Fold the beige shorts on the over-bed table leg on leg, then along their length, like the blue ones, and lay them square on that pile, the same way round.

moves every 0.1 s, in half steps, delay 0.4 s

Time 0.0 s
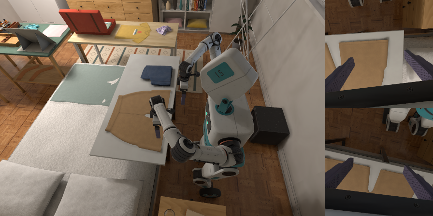C553 R527748458500600500493500400128e577673513 L485751395500600500493500400128e514680326

hold
R497500511500502500500
R492500530501506501500
R488500545501508504500
R486498555503510506500
R483498561504512504500
R480498566506514506500
R479500573506514506500
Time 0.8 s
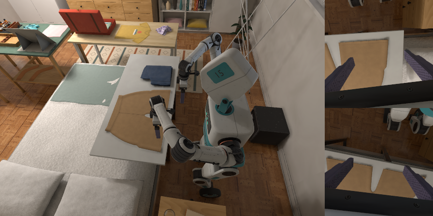C553 R526748462499600500490500400128e578674515 L485751395500600500493500400128e514680326

R479500579504516507500
R477498583504516507500
R476498587507516507500
R476498590507518507500
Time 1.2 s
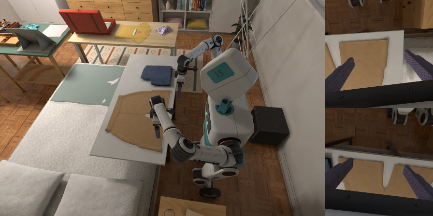C553 R522748476495600503481502402128e583682521 L485751395500600500493500400128e514680326

R476498593507518507500
R476498593507518507500
R474496594507518507500
R476496593507518507500
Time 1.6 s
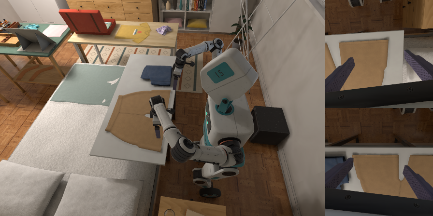C553 R517748495490599506469503405128e587693527 L485751395500600500493500400128e514680326

R476498593507518510500
R476498590506518509500
R477496586507518507500
R479496579507516507500
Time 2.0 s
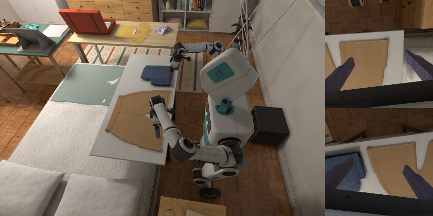C553 R511747515486598511456504410128e589701530 L485751395500600500493500400128e514680326

R480496575507514507500
R482498570506514506500
R482498565506512506500
R483496555506510506500
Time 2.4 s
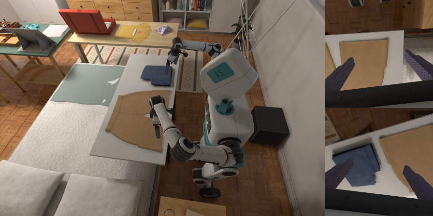C553 R507747535483597516444504417128e589705531 L485751395500600500493500400128e514680326

R486496546504510504500
R491498534503508503500
hold
hold
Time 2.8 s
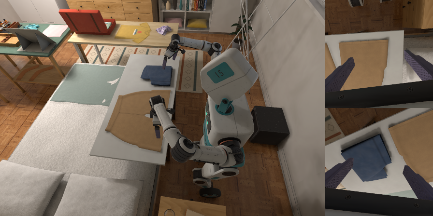C553 R503747550481596521436504423128e588703530 L485751395500600500493500400128e514680326

hold
B500500503
B502500512
B504500525
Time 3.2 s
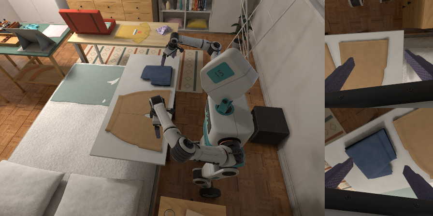C553 R501746555480595523433504426128e587701530 L485751395500600500493500400128e514680326

R496500499 B506500537
B507500547
R499498499 L500500497 B508501556
R499500499 B509501563
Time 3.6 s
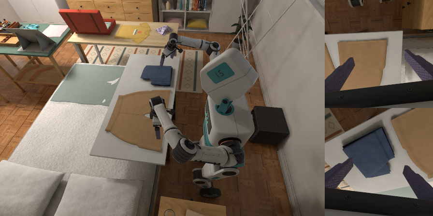C553 R497746553479595523435504424128e584701529 L484751393500600500496500400128e515680325

R497500497500498500500 B510501569
B511500573
B511500575
B511501574
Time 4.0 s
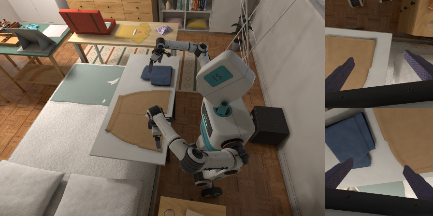C553 R470746535476595519447504415128e562700526 L483751375500600500512500401128e523680314

R501498499 L501500499 B510501572
B509501568
B509501561
B508500553
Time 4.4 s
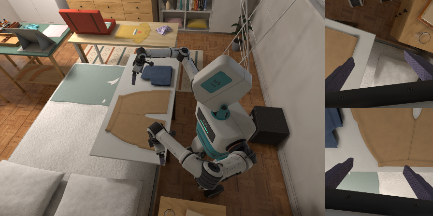C553 R436747503473595513469504405128e529700516 L485751350500600500534500406128e538680300

R499500501 L499500501 B506500544
R500500503499500501500 B505500533
B503500522
R500500503 B502500510
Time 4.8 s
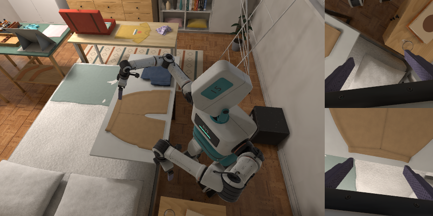C553 R413746468471595508488504401128e501700499 L492751328500600500552500415128e555681289

R501502504 L500500503
hold
L499500501
hold
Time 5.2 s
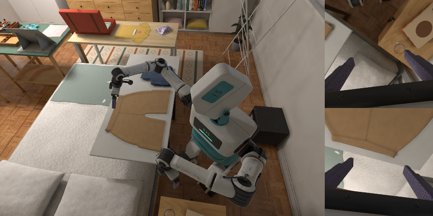C553 R405746452470595505497504400128e488700488 L497751319500600500560500420128e564681286

hold
hold
hold
B501500506
B503500519
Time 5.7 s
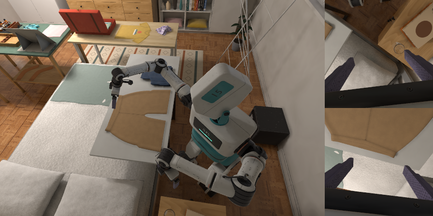C553 R405746452469595504497504400128e487701488 L496751320500600500560500420128e564681286

R500500497 B505500534
R499500496 B507500547
L501500496 B509501557
R500500497 B510501565
B510501569
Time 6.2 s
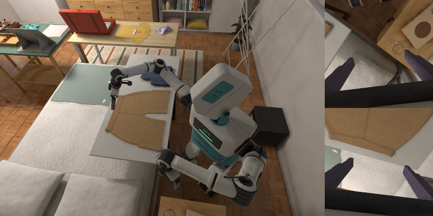C553 R403746448469595503500504400128e484701486 L498751317500600500562500421128e566681285

B510500569
R500500500 B509500564
B508500557
B507501547
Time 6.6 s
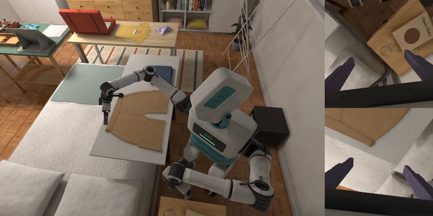C553 R393746413469595498517504401128e467701465 L509751301500600500574500433128e581681281

B506501535
R500498503 L499500501 B503500520
R499500504
R498502507 B500500501
